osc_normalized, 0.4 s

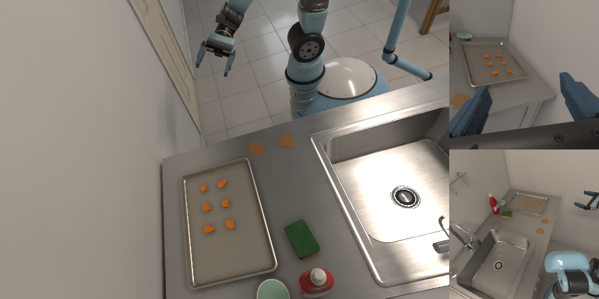R 568 192 1158, 51 83 -24, 83 -40 40, 94. Camera 519 948 1703, 10 -58 -81, -96 17 -24

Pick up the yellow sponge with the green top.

[-0.115, 0.580, -0.058, -0.116, 0.156, 0.204, -1.00]
